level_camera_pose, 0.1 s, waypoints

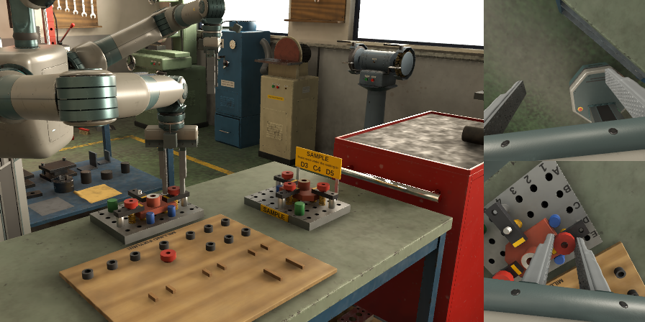R -174 460 1192, 0 100 0, 100 0 2, 33. L -97 267 1651, 0 100 0, -2 0 -100, 128. Base. Camera 540, 0 31 95, 100 -1 0
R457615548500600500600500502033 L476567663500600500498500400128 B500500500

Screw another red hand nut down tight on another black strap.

R456615548499600500600501503023 B499500500
